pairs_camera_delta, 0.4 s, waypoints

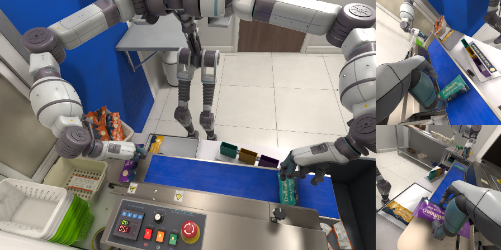R -227 136 842, 12 45 89, 99 0 -13, 33, tips 22 20 141, 24 92 138, 9 56 79. L 367 176 666, 5 81 58, 97 10 -21, 48, tips 22 -11 153, 22 -105 155, 9 -54 93. Base. Camera 916, -12 -61 -79

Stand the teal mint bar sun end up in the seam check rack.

R: position x=-3 y=+11 z=-1 rotation rx=+0.3 ry=+4.2 rz=+5.4 grip=-15 thumb thumb_x=+1 thumb_y=+9 thumb_z=-2 index index_x=+1 index_y=-7 index_z=-2 middle middle_x=+0 middle_y=+0 middle_z=+0 | L: position x=+0 y=+0 z=+0 grip=+1 thumb thumb_x=+0 thumb_y=+0 thumb_z=+0 index index_x=+0 index_y=+0 index_z=+0 middle middle_x=+0 middle_y=+0 middle_z=+0 | base forward=+0 left=+0 turn_left=+0.0
